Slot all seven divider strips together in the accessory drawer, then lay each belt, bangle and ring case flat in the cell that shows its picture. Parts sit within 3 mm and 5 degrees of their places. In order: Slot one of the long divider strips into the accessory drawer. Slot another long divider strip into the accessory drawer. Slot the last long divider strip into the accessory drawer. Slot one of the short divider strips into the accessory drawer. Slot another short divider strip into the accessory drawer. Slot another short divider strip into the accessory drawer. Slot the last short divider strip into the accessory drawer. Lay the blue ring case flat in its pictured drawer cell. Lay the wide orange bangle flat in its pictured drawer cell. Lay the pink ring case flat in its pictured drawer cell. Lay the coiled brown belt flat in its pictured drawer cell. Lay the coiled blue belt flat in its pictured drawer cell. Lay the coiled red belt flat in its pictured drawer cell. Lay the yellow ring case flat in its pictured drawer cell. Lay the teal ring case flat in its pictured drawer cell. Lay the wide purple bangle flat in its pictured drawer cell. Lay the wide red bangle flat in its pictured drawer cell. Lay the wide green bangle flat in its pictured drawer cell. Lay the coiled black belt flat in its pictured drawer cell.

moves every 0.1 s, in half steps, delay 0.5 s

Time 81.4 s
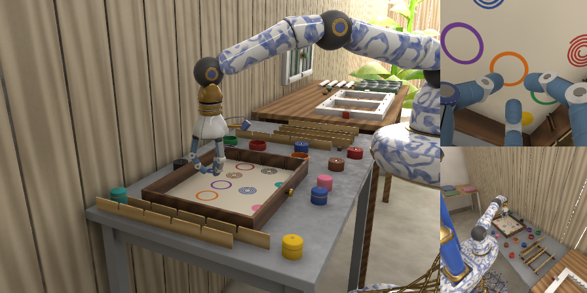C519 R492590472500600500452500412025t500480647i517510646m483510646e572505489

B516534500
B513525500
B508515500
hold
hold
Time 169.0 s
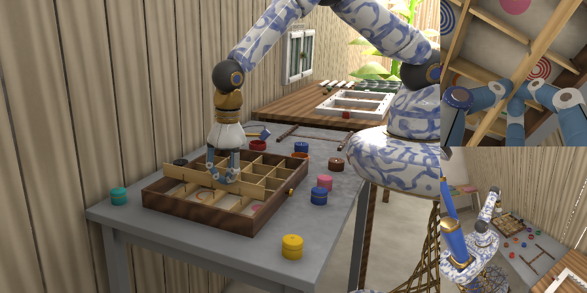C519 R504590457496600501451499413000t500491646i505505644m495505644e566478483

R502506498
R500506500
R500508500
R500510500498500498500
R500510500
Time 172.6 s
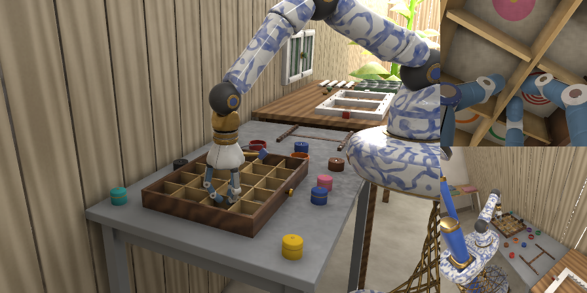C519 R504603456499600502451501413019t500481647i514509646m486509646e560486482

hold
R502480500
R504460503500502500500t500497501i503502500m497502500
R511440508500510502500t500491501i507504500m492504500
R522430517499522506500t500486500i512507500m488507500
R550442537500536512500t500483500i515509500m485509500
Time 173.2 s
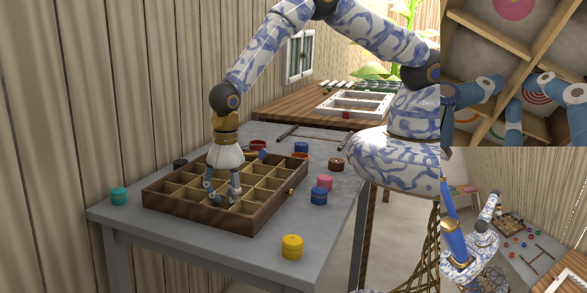C519 R504602456499600502451501413022t500481646i516509647m484509647e560486482

R575460554502548514500
R587478560504554517500
R585492560506556517500
R585498560508558517500
R583500559510556515500
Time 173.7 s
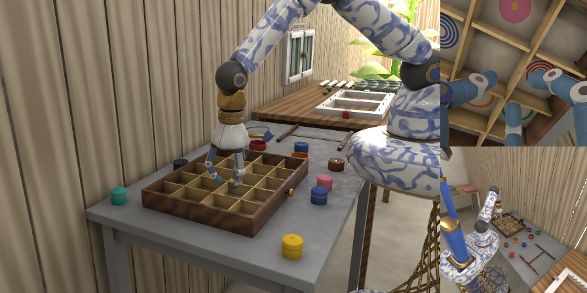C519 R508589459496600502441499419041t500471647i524514647m476514647e566477483

R585500560512556514500
R583500559513554512500
R577502555511548510500
R566506549511538508500
R548512537509526505500
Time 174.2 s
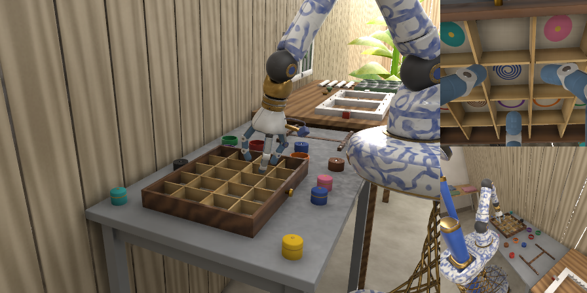C519 R530585476483598512410489458061t500461647i533519647m467519647e587459480

R531516522508518503500
R515510512
R503504504502502498500
hold
hold
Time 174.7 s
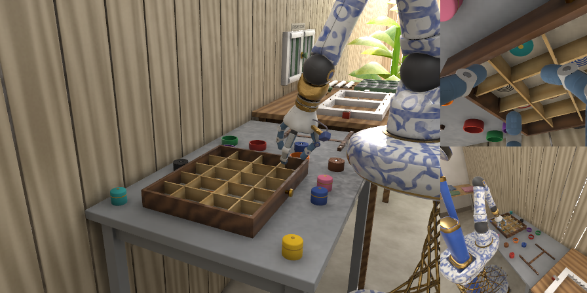C519 R551586491482594528402482498062t500461647i533520647m467519647e599455469

hold
B497504500
B492511500
B486519500
B482524500
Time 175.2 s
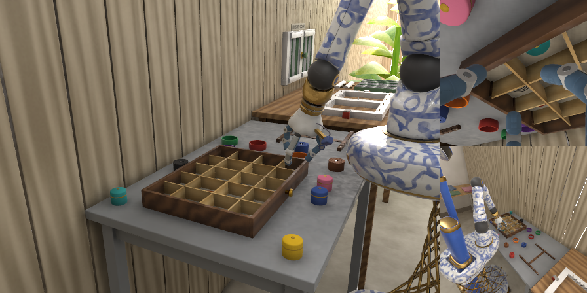C519 R554588493483594531402481504062t500461647i533520647m467519647e598456465

B479527500
B479528500
B481526500
B485521500
B489514500
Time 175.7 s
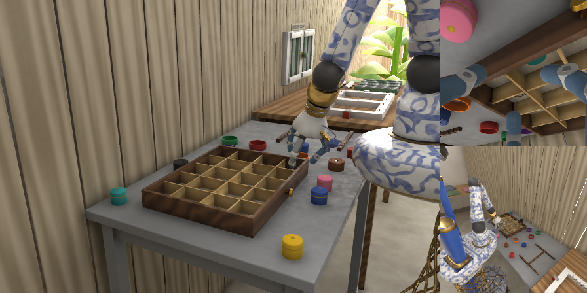C519 R557588485483594531402481503062t500461647i533520647m467519647e602456457

hold
hold
hold
hold
hold
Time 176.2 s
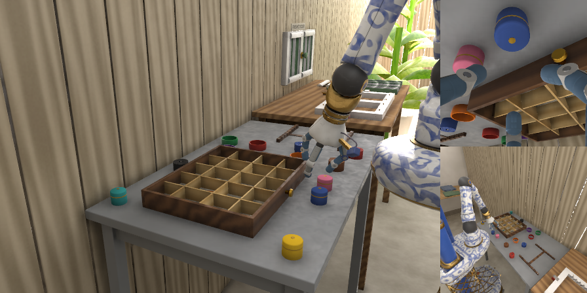C519 R563588471483593531402481503062t500461647i533520647m467519647e607456444

R502506500
R502514498
R502520498
R502524500
R500522500
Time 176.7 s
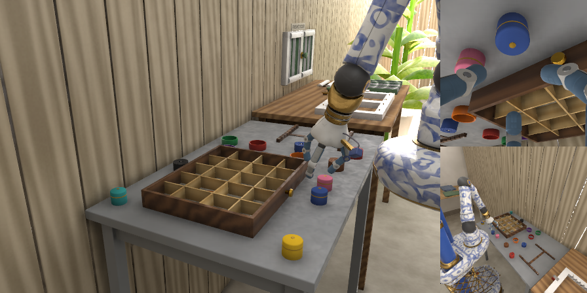C519 R563588470483594531402481503062t500461647i533520647m467519647e608456443

R500516500
R500508500
hold
R500500500
hold
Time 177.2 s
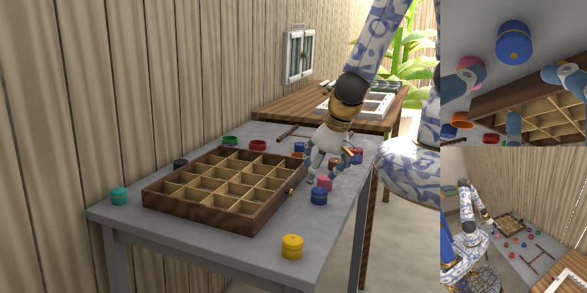C519 R564593470484594531402482503062t500461647i533520647m467519647e605459438

R500502500t500502500i499499500m501499500
R500514500t500501500
R498528498502498500500
R498530498
R500524498
R502514500
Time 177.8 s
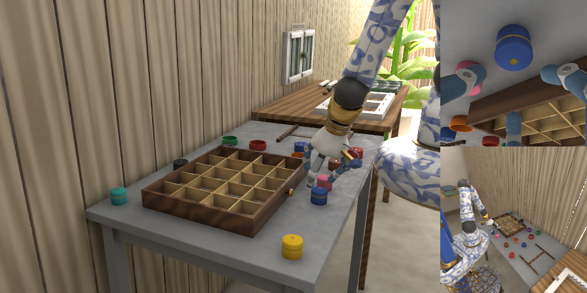C519 R564595470483594531402482503062t500461647i533520647m467519647e603461436

hold
hold
Rt500504500i497498500m503498500
Rt500506500i495497500m505497500
hold
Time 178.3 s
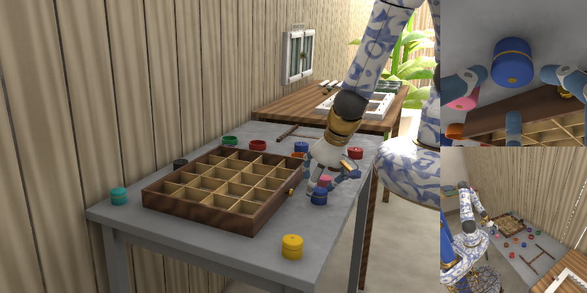C519 R564601470483593532402482503059t500463647i533519647m468519647e599467429

Rt500506500i495497500m505497500
Rt500502500i498499500m502499500
Rt500504498i495497498m505497498
Rt500507497i491494496m508496497
hold
Rt500507498m505497498
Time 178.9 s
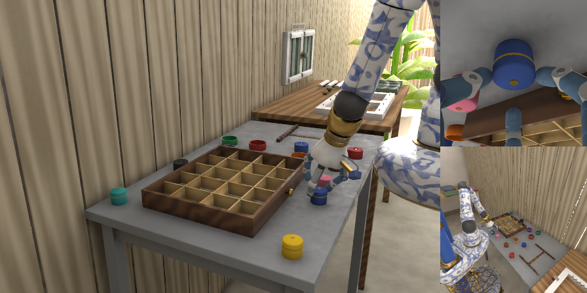C519 R564602470483593532402481502049t500468647i528516647m472516647e598468428

Ri494493498
Rm501499500
Ri495492498
hold
R500496500
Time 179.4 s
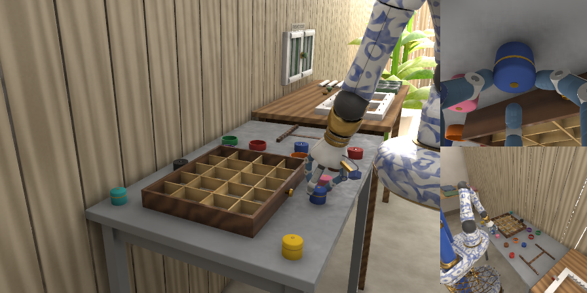C519 R564602470483593532402481502040t500470646i525517646m480512644e598468428

R500476500
R500454502
R495430507
R482420516498502500500
R448438542498506500500i495491498
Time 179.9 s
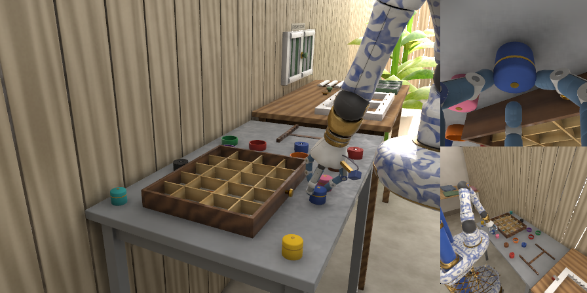C519 R564602470483593532402481502039t500471646i525517646m481511644e598468428

R415470565500508498500
R395490575502510498500
R395498579500512500500
R397500579500512502500
R395500579500512502500
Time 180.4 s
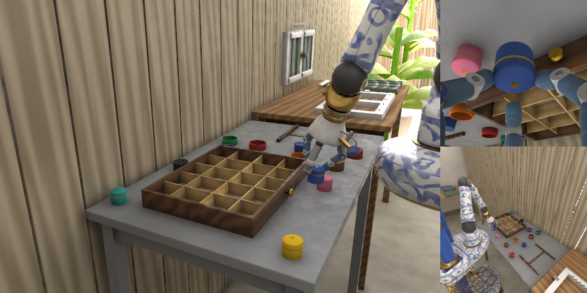C519 R561586473483594531402481503038t500471646i525517646m481511644e608456444

R395498579502512502500
R395500579502510502500
R395500577500510502500
R395500577500510502500
R404504572502508502500
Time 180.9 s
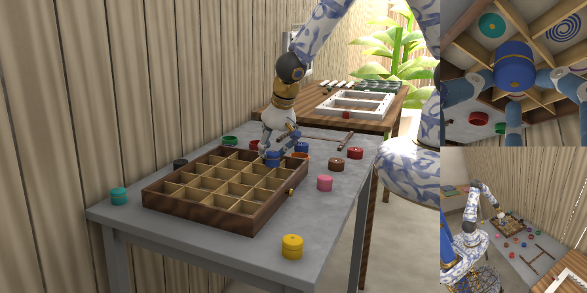C519 R533584493488594533403482514039t500471646i527516646m481511644e594461458

R417510560502506502500
R438516542502504502500
R460520529502502502500
R480514513
R492506503
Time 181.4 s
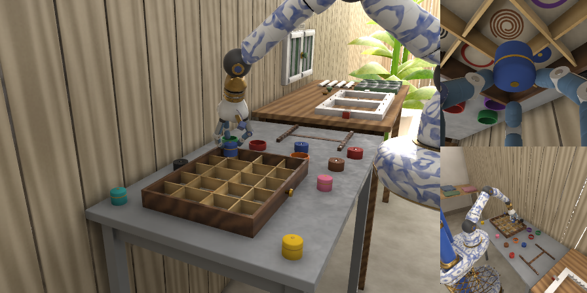C519 R503584516492594533405483525039t500471646i527516646m481511644e574481474

R498500498502500502500
hold
hold
R498518502
R497538504
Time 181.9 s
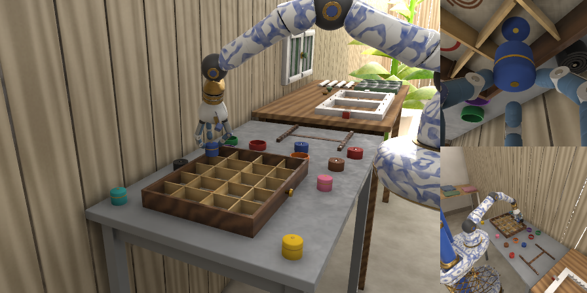C519 R493587524492594534405482527039t500471646i527516646m481511644e568492479

R497548504
R500546500
R502538498
R500526500t500504499i495494498
R500514500t500501500i498498500
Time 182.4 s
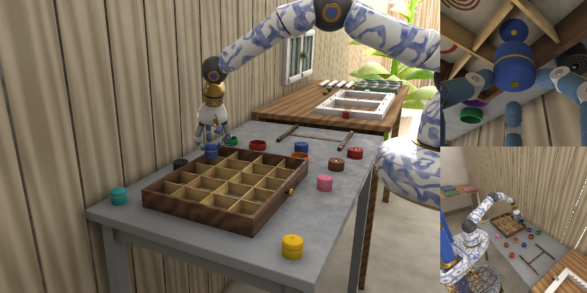C519 R493590523492594534406481527039t500471646i527516646m481511644e567493479

Rt500499500i501500500
Rt500499500i501501500m499501500
Rt500498499i502501499m498501500
Rt500499500
Ri501500500m498501500
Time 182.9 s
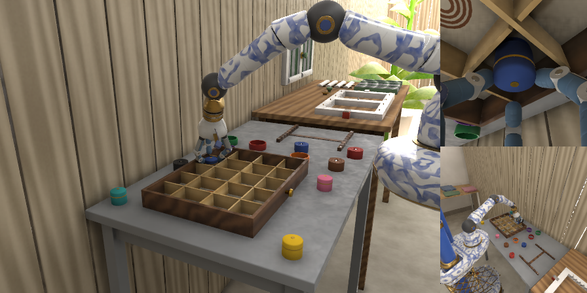C519 R493600524492594534406481527039t500470646i527516646m481511644e565499479

Rm496502501
Ri500499500m494504501
Ri499499500m494504502
Rt500499500m495503502
hold
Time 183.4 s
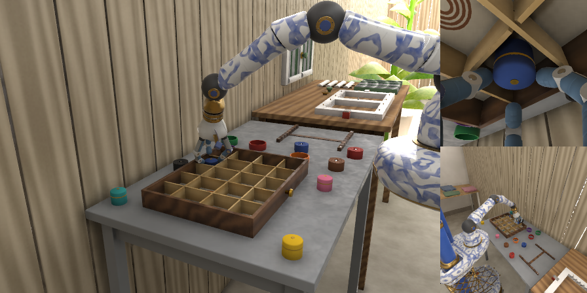C519 R493600524491594534406481527044t500468646i529517646m480512644e564500479

Rm497502501
R500496502m497502501
R500480502m496502501
R506464501t500502500i498499500m501500501
R531460506496500499500t500508500i493496500m508496500
R557462512492498499500t500512500i490494500m510494500
R586474520490498497500t500512500i490494500m511494500
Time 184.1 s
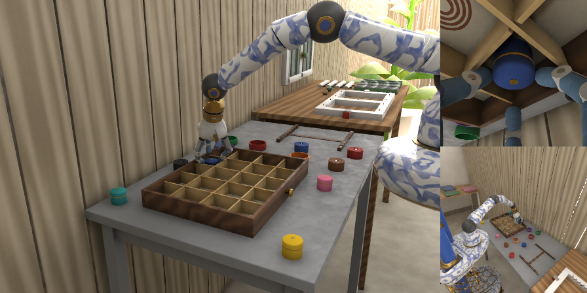C519 R493600523491594534406481527048t500467646i528517646m474515646e565499479

R606488522488498496500t500502499i497498499m503498499
R614496521484498496500t500505498i493496497m508495497
R616500523482498496500t500502500i497498500m502499500
R614500523483496494500t500503500i497498499m504498499
R616500523483496494500t500504499i495497498m506497498
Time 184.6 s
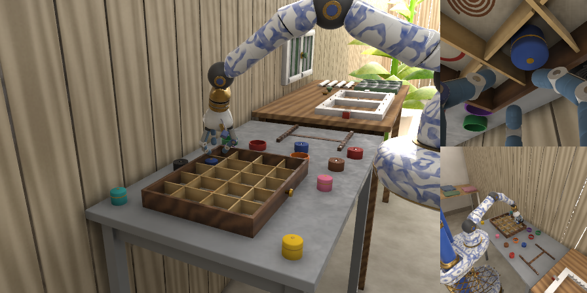C519 R501591525491595531405482527034t500476646i522513647m479513647e572485481

R614500523483496494500t500498501i502501501m499500501
R614502523483496494500t500501500i498499500m502499500
R614502523483498494500t500499501i502502502m496502502
R612504523485498494500t500502500i499499500m502499500
R596512519487498494500t500500501i502501501m498501501e553492541
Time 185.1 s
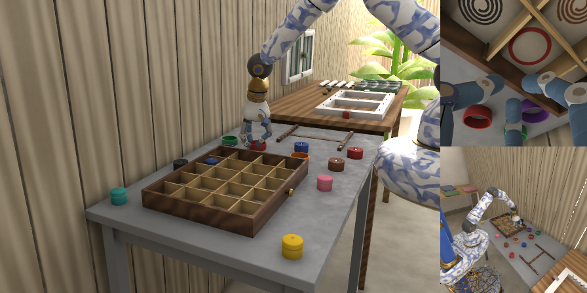C519 R529590531493598520404488526021t500481646i516509646m484509646e585473490

R580520517488498496500
R553528511i501501501
R527530506496500497500
R512520502
hold
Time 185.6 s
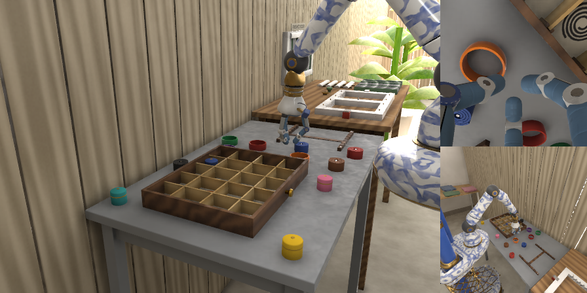C519 R562591537497600504403496524018t500482646i515509646m486508646e605465504

hold
R500500500
R500504502
R498516502
R496530501
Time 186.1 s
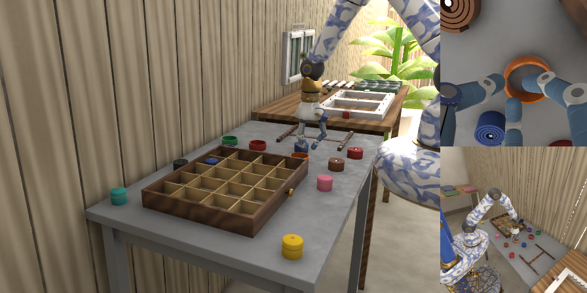C519 R572597539499600499403499523021t500482647i516509647m485509647e608467509

R496534503502500500500
R498530502t500503500i498498500m502499500
R500518498t500506500i496497500m504498500
R504508499i496497500
Ri495497500m504497500
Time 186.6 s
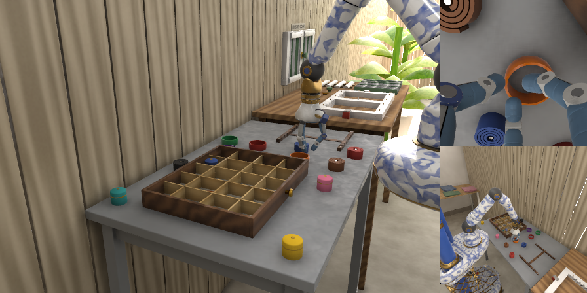C519 R573599539499600499403499523021t500482647i516509647m485509647e607468510

R504504499t500499500i495497500m504497500
Ri495497500m504497500
Ri495497500m504497500
Ri495497500m504497500
Ri496497500m505497500
